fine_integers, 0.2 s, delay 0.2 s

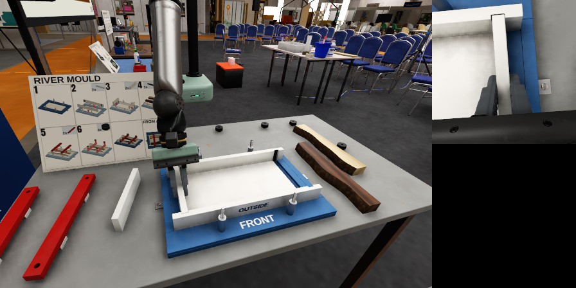R 688 -30 46, 46 1 -89, 1 -100 -1, 14. Base. Camera 1080 -55 437, -81 24 -53, 27 96 3
68810,-3030,4571,-30464,-136,-7334,1449,0,0,0

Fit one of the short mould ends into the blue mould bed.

68815,-3027,4572,-30527,-325,-7292,3150,1,12,0
